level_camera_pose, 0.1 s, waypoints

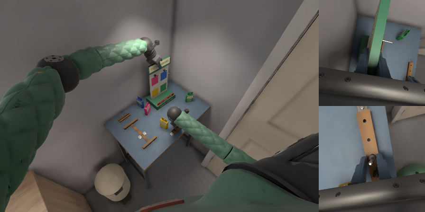R 134 876 563, 22 95 22, 70 0 -71, 22. L -5 588 868, 36 87 34, 68 0 -74, 15. Base. Head -23 49. Camera 1693, 0 76 65, 100 0 0
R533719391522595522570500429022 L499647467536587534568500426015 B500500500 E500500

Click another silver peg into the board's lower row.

L499649467536588532568500426000 E497498
